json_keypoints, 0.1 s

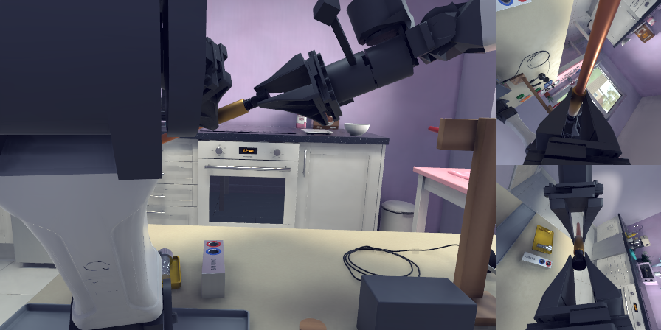R 294 178 297, 25 89 -39, 52 22 83, 23. L 320 258 259, 64 -65 -41, 64 16 75, 21. Camera -198 197 288, 98 0 -19, 1 -100 3
{"right": {"points": [264.1, 71.8, 344.2, 282.8, 173.4, 279.5, 305.1, 182.8, 315.0]}, "left": {"points": [243.5, 335.9, 308.1, 333.5, 261.0, 274.8, 307.0, 254.3, 243.9]}}

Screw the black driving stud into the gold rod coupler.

{"right": {"points": [264.8, 72.1, 345.0, 285.2, 175.1, 284.7, 303.8, 181.6, 311.0]}, "left": {"points": [243.8, 336.1, 308.5, 330.6, 260.4, 271.4, 310.5, 255.3, 248.0]}}
